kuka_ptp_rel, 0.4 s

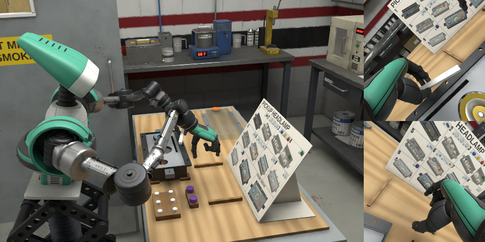R joints 87 46 -63 112 55 -92 59, 549 -140 135, 1 1 -100, 100 -5 1, 46, tips 15 5 125, 15 89 126, 6 44 75, -10 40 66, -21 39 60. L joints 74 48 -53 126 50 -87 51, 498 100 120, 10 -2 -99, -96 25 -10, 9, tips 15 -34 124, 24 -58 125, 6 -58 125, -10 -43 56, -22 -42 51. Torso joints 208. Base. Camera 293 -1270 773, 14 91 -40, 99 -16 -3

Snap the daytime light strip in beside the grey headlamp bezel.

R: PTP_REL {A1 0.02, A2 -0.05, A3 -0.02, A4 -0.03, A5 -0.02, A6 -0.02, A7 0.01}
R: GRIP(46.5)
L: PTP_REL {A1 -1.64, A2 -1.03, A3 -2.71, A4 7.23, A5 -7.36, A6 -10.60, A7 15.63}
L: GRIP(0.0)
